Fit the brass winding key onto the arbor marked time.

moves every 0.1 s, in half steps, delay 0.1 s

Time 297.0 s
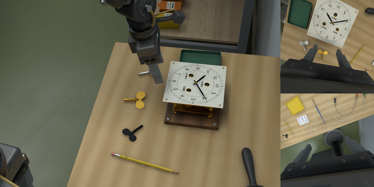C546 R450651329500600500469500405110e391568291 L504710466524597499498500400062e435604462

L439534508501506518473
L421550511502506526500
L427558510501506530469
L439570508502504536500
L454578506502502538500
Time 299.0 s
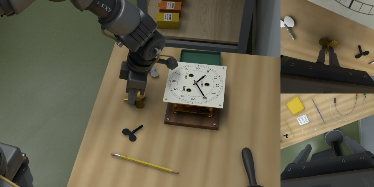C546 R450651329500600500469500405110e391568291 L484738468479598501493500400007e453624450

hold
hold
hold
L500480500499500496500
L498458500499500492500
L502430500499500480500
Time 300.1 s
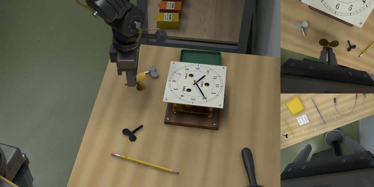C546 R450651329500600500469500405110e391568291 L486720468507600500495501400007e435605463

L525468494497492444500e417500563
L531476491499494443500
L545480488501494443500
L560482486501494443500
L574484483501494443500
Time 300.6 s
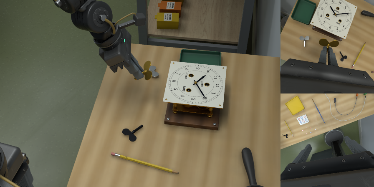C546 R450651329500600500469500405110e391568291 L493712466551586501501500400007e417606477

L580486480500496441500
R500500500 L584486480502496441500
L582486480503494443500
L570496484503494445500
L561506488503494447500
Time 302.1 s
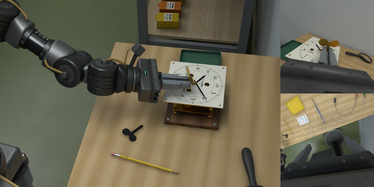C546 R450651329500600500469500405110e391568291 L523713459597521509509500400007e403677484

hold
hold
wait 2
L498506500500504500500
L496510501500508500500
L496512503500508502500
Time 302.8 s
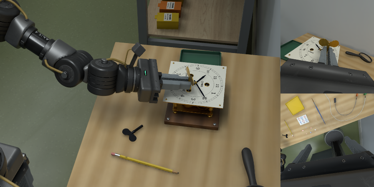C546 R450651329500600500469500405110e391568291 L522713459597521508508500400007e403677484

L498508500
L500506500500500500500
L500506500
L500504500500496500500
L500506500500494500500
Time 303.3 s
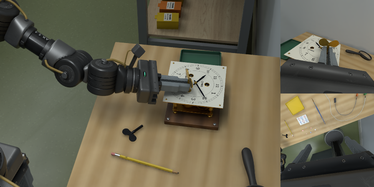C546 R450651329500600500469500405110e391568291 L522715459598521505506500400007e402677484

L500506500500492500500
L502504500500494500500
L502500500500496500500
L500500500
hold
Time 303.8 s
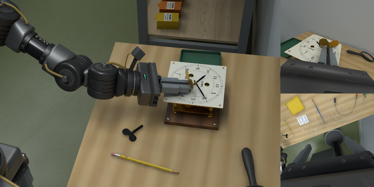C546 R450651329500600500469500405110e391568291 L522716459597522510510500401007e403679483

hold
L500502500
L500504500500500500515
hold
hold
L500502500
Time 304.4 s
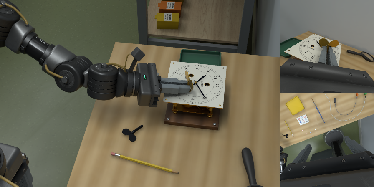C546 R450651329500600500469500405110e391568291 L522717459597521510510499401009e402680483

hold
hold
L498498498
L488494498
L475490498502498500503
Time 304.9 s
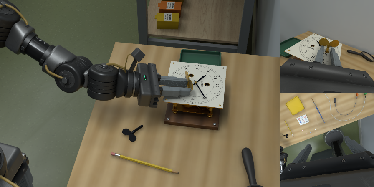C546 R450651329500600500469500405110e391568291 L522717459597521510510499401022e402680483

L478478500502494500500
L490464500500490500500
L502454500500486500500
L504456501500486500500
L508460501500488500500
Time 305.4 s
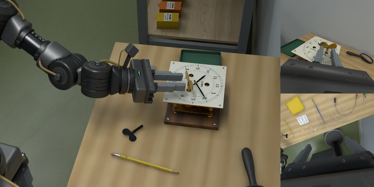C546 R450651329500600500469500405110e391568291 L519711459596521516516500401025e402676485

L514464502500492500500
L525476502500494500500
L533488503
L525504502
L512510500
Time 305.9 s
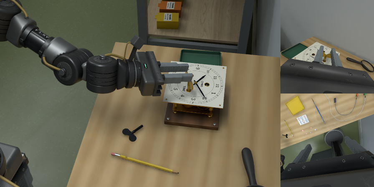C546 R450651329500600500469500405110e391568291 L523704460595521522523500403025e405677483

L500514500
L498510500
L498510500
L500512498
hold
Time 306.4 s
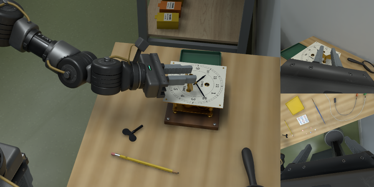C546 R449651329500600500469500405110e391568291 L525706460595521522523500403025e406679482

hold
L496490499500500500505
L491472497500500502520
L481452497499500504500
L471440495497500509533
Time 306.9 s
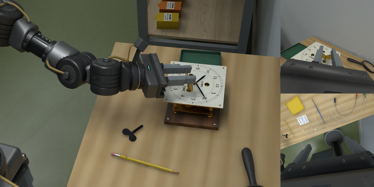C546 R450651329500600500469500405110e391568291 L524705460595521523523500403034e405678483

L462444492496500513500
L460454489497502517500
L462466488497502519513e541294501
L467476487497500519500e546306484
L471482495496498515500e527368479
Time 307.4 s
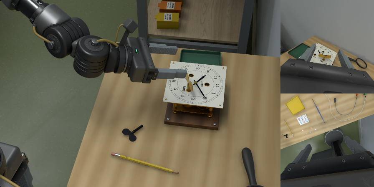C546 R449651329500600500469500405110e391568291 L516693458593531521522500402080e409644489

Le512434486
hold
hold
L500500502500500502500
hold
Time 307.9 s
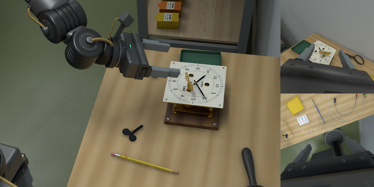C546 R450651329500600500469500405110e391568291 L512691457590537521523500403080e412627486

hold
hold
hold
hold
hold
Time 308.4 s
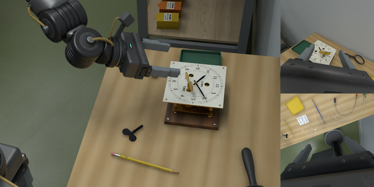C546 R450651329500600500469500405110e391568291 L512691457590538521523500403080e412627486

hold
hold
hold
hold
hold
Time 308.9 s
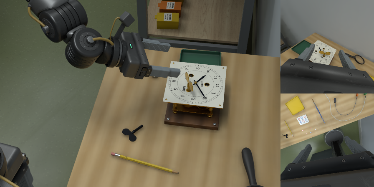C546 R450651329500600500469500405110e391568291 L512691457590538521523500403080e412627486

hold
hold
hold
hold
hold
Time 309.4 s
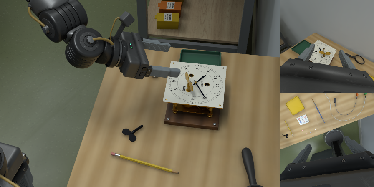C546 R450651329500600500469500405110e391568291 L512691457590538521523500403080e412627486

done
